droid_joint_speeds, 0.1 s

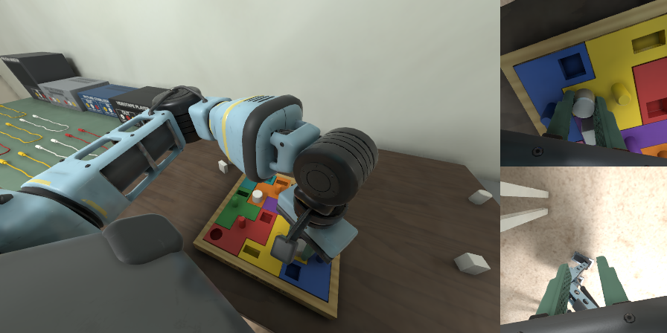R joints 122 135 -62 137 111 -104 -123, 169 -505 110, 1 1 -100, -79 -62 -1, 33. L joints 130 28 -85 123 97 -94 79, 396 75 44, 1 0 -100, 27 96 0, 24. Torso joints 265. Base. Head 40 40. Camera 221 55 374, 58 49 -65, 64 -77 0

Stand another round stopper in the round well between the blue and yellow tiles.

[0.00, 0.00, 0.00, 0.00, 0.00, 0.00, 0.00, 0.70, 0.00, 0.00, 0.00, 0.00, 0.00, 0.00, 0.00, 0.99, 0.000, 0.000, 0.000, 0.00, 0.00, 0.00]
